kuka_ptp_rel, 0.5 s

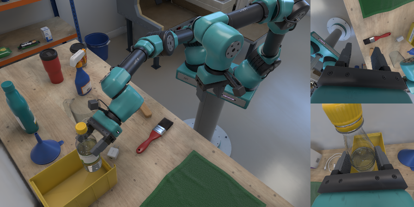R joints -11 66 26 120 -27 -137, 990 -95 220, 94 -11 -32, -12 -99 0, 61. L joints -23 34 68 -18 87 -101, 664 141 320, 0 -1 -100, 80 -59 0, 51. Camera 1229 292 841, -59 -37 -72, -56 83 3

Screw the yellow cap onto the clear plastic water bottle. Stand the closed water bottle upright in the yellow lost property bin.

R: PTP_REL {A1 1.06, A2 3.05, A3 2.21, A4 -9.51, A5 3.18, A6 10.35}
R: GRIP(54.9)
